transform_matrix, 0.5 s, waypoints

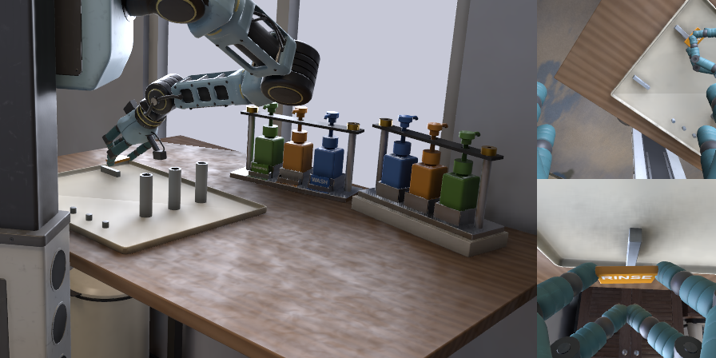R 493 -22 60, 44 58 -69, -82 57 -4, 38, tips 19 -27 130, 19 28 131, -19 5 130, -19 -5 130. L 472 145 352, 0 0 -100, 0 -100 0, 112, tips 19 66 131, 19 -66 131, -19 -66 131, -19 66 131. Base. Camera -1075 -464 478, 96 7 -28, 9 -99 6
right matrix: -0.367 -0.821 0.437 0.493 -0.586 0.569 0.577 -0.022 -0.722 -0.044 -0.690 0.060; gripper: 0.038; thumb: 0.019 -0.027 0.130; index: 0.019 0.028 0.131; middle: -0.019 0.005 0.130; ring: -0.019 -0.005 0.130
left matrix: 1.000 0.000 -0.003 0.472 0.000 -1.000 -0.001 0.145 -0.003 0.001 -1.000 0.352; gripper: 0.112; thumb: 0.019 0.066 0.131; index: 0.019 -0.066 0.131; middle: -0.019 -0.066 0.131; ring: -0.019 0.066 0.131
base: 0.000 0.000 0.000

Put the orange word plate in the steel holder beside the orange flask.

right matrix: 0.069 -0.842 0.535 0.484 -0.938 0.128 0.322 -0.137 -0.339 -0.525 -0.781 0.121; gripper: 0.023; thumb: 0.019 -0.013 0.126; index: 0.019 0.004 0.123; middle: -0.019 -0.014 0.119; ring: -0.019 0.015 0.119
left matrix: 1.000 0.000 -0.002 0.472 0.000 -1.000 0.000 0.145 -0.002 0.000 -1.000 0.352
